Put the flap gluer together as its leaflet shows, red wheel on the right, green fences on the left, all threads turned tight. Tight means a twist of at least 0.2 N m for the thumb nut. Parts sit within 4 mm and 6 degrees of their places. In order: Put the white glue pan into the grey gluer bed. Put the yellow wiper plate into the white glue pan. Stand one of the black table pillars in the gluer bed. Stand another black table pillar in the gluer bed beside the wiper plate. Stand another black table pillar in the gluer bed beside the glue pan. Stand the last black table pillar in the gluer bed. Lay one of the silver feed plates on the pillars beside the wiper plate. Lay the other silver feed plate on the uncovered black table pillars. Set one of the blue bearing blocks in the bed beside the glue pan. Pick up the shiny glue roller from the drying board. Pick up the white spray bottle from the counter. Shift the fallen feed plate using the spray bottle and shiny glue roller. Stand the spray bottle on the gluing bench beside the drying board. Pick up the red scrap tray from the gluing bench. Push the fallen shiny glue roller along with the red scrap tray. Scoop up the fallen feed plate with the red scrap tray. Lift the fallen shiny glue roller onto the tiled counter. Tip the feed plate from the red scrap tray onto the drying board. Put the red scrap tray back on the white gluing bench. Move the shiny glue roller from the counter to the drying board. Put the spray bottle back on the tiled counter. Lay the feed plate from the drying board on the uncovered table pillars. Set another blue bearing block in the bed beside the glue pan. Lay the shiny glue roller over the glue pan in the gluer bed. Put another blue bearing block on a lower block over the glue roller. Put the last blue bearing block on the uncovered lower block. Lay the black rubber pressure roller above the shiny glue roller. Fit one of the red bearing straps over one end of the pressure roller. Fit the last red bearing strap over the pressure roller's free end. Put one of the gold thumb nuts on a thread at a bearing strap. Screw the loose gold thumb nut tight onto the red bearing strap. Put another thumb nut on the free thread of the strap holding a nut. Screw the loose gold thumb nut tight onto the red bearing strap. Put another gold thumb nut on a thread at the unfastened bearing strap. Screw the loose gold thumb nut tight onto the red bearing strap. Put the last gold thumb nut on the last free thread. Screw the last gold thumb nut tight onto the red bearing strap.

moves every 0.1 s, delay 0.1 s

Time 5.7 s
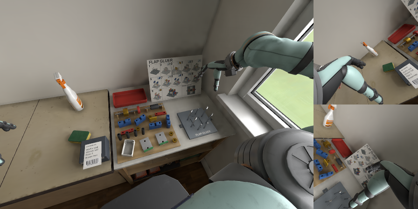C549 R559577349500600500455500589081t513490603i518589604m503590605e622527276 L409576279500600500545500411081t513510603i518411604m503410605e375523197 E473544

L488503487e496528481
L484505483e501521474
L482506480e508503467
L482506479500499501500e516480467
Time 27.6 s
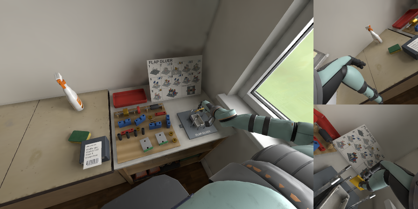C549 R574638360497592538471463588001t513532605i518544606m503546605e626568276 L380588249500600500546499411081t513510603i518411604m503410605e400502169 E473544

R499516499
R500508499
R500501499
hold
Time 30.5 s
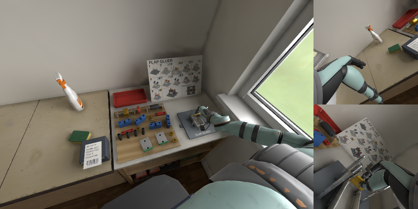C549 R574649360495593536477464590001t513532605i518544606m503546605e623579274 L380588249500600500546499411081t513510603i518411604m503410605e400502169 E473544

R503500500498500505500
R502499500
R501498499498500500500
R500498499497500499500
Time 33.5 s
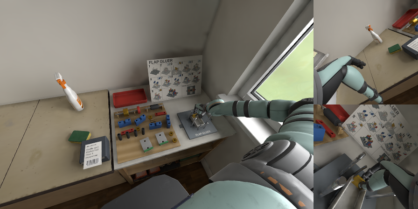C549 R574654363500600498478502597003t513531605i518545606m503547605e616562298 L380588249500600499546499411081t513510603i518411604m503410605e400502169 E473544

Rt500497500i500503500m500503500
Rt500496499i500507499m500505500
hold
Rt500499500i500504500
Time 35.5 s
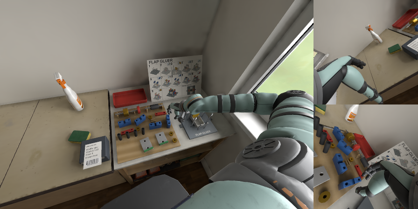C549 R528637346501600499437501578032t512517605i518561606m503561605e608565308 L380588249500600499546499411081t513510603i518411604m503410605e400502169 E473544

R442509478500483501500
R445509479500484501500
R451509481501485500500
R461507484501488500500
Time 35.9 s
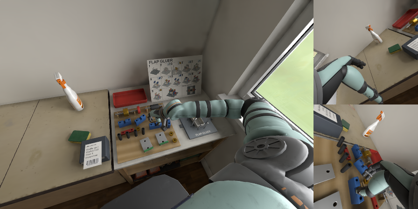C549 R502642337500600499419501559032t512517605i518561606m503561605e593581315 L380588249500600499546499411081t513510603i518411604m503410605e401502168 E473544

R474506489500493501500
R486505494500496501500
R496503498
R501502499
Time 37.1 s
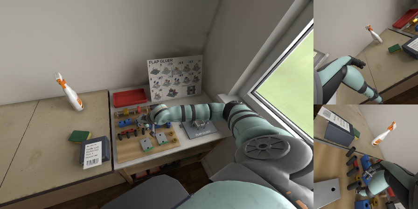C549 R489647332500600500412500548032t512517605i518561606m503561605e582587317 L380588249500600500546499411081t513510603i518411604m503410605e401502168 E473544

R501499500
hold
R501500499
R501506499
R501512499
R500512499
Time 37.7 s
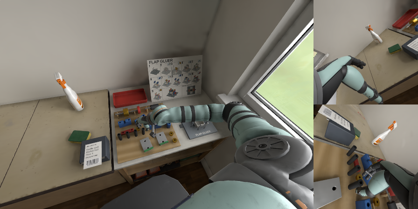C549 R490649332500600500412500548032t512517605i518561606m503561605e582588317 L380588249500600500546499411081t513510603i518411604m503410605e401502168 E473544

R501510499t500505499i500495499m500498500
R501506500t500507499i500493499m500495500
Rt500506500
Rt500504500i500496500m500495500
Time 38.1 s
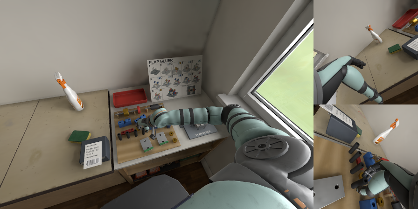C549 R489653332500600500412500548023t513521604i518556605m503558605e582591315 L380588249500600500546499411081t513510603i518411604m503410605e401502168 E473544

R501498499t500503500i500496500m500495500
Rt500504500m500495500
Ri500496500m500495500
Rt500504500i500496500m500495500
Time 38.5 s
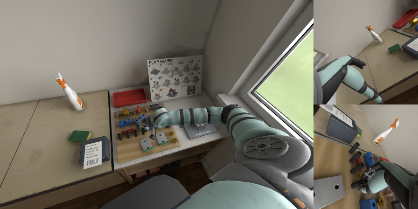C549 R490653332500600500412500548015t513525604i518552605m503553605e582591315 L380588249500600500546499411081t513510603i518411604m503410605e401502168 E473544

Rt500499500i500501500m500495500
Rt500502500i499499500m500500499
Rt501507498i499497499m500500499
hold
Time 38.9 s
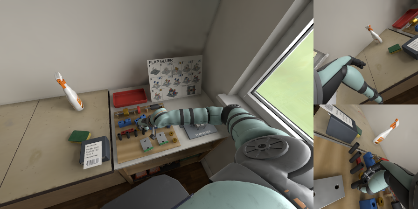C549 R490653332500600500412500548013t513525605i518552605m503550605e582591315 L380588249500600500546499411081t513510603i518411604m503410605e401502169 E473544

R500497500t500506499
R500490500t500505499m500498500e500492505
R502481500i500496499
R506471501
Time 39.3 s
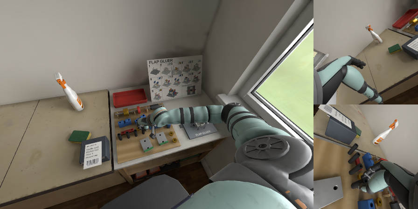C549 R489650332500600500412500548012t513527605i518551605m503551605e582589316 L380588249500600500546499411081t513510603i518411604m503410605e401502168 E473544

R513464505500499500500m501498499
R530468512500497500500
R545476519499495500500t500506498m500497498
R553484523499495500500t500507498i500495499
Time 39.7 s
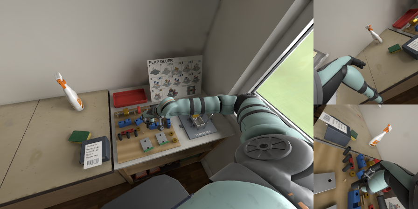C549 R499637336500600500411500545012t513527605i518551605m504551605e589578319 L380588249501600500546499411081t513510603i518411604m503410605e401502168 E473544

R556490525500495500500m500497499
R557494525500494500500t501507498i500495498
R557495526500494500500
R557495526500494500500
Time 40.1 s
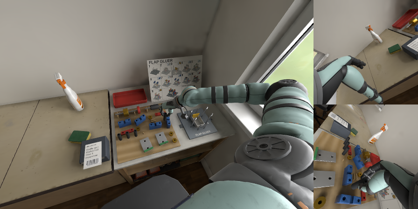C549 R523633347500600500407500537011t512527604i518550605m503551605e604559314 L380588249500600500546499411081t513510603i518411604m503410605e400502169 E473544

R557495525500495499500
R556496525500495499500
R555496524500494500500
R551497522500494500500
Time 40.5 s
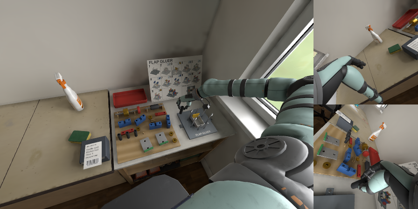C549 R549632359500600500405500530011t512527604i518550605m503551605e611550307 L380588249500600500546499411081t513510603i518411604m503410605e400502169 E473544

R544499519500495500500
R531502513500497500500
R519503507500498500500
R508502503
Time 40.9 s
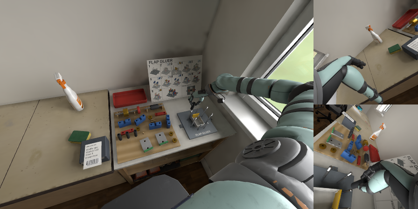C549 R566633367499600500403500524011t512527604i518550605m503551605e612553305 L380588249500600499546499411081t513510603i518411604m503410605e400502168 E473544

hold
R500498499
hold
hold
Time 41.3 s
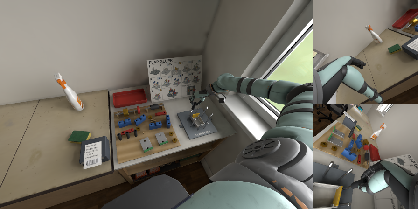C549 R567633367500600500403500524011t512527604i518550605m503551605e612554305 L380588249500600499546499411081t513510603i518411604m503410605e400502168 E473544

hold
hold
R499498499
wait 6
R500501498502500500500
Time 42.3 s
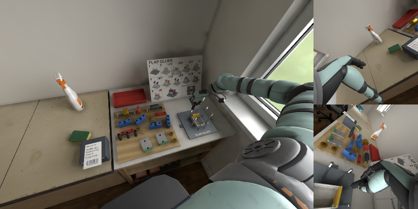C549 R567633367500600500403500524011t512527604i518550605m503551605e612554305 L380588249500600499546499411081t513510603i518411604m503410605e400502168 E473544

R500503498503500500500t502508498i499496499
R500503498
R500503498
R500503499
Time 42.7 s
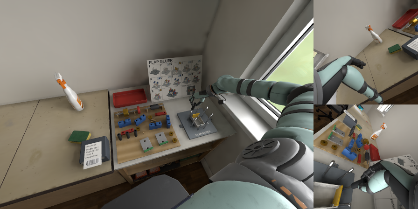C549 R567635367500600502403499524011t513527604i518551605m503551605e613555305 L380588249500600499546499411081t513510603i518411604m503410605e400502169 E473544

R500504499
R500504499
R500504499
R500502499
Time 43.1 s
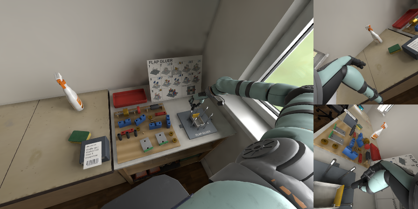C549 R567637367500600502403499524011t513527604i518551605m503551605e612557305 L380588249500600499546499411081t513510603i518411604m503410605e400502168 E473544

hold
hold
R500505499
R500513499
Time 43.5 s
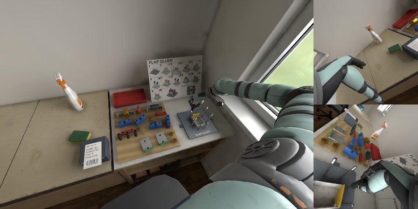C549 R567638367500600502403499524011t513527604i518551605m503551605e612557305 L380588249500600499546499411081t513510603i518411604m503410605e400502168 E473544

R500518499
R500520499
R500520499
R500517499
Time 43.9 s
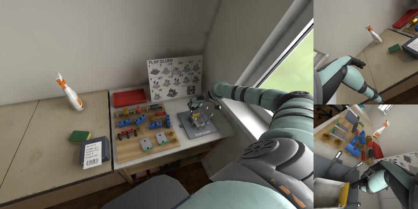C549 R567646367500600502403499524011t513527604i518551605m503551605e611564305 L380588249500600499546499411081t513510603i518411604m503410605e400502168 E473544

R500511499t500507498
R500506499
R500502499
hold
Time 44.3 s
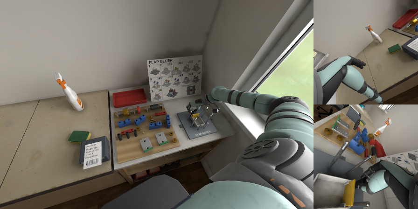C549 R567652367500600502403499524011t513527604i518551605m503551605e609569306 L380588249500600499546499411081t513510603i518411604m503410605e400502168 E473544

hold
Rt500504499i500498499m500498499
Rt501500500i500499500m500499500
Rt500499500i500501500m500501500
Rt500498500i500502500m500502500
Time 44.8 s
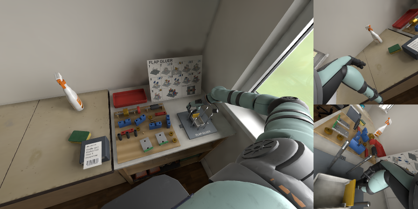C549 R567652367500600502403499524012t513526605i518551605m503551605e609569306 L380588249500600499546499411081t513510603i518411604m503410605e400502169 E473544

Rt500498500i500503500m500503500
R500499499t500497500i500503500m500503500
Rt500496500i500505500m500506500
hold
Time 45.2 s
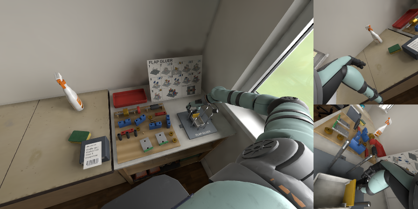C549 R567653367500600502403499524018t513523605i518554605m503554605e609569306 L380588249500600499546499411081t513510603i518411604m503410605e400502168 E473544

Ri500503500
hold
R500494499
R500486499
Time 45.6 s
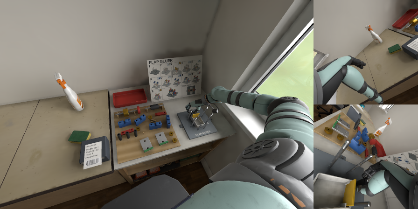C549 R567652367500600502403499524024t513521605i518558605m503558605e609569306 L380588249500600499546499411081t513510603i518411604m503410605e400502168 E473544

R500475499
R500464499
R496460497t500496500i500504500m500503500
R488464494500501500500
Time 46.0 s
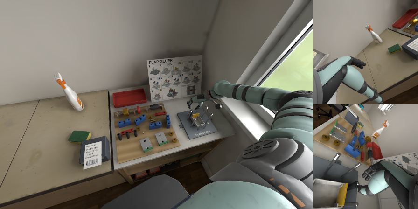C549 R567640367500600502403499524025t513521605i518558605m503558605e612561305 L380588249500600499546499411081t513510603i518411604m503410605e400502168 E473544

R475474489500502500500m500503500
R460486482499503501500
R450496477499504501500
R446503476500504500500
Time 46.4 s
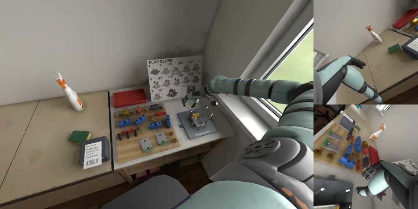C549 R553632361500600502404500528032t513517605i518561605m503562605e613552305 L380588249500600499546499411081t513510603i518411604m503410605e400502169 E473544

R446507476500505500500
R446509476499505501500
R447509476499504501500
R447509476500505500500
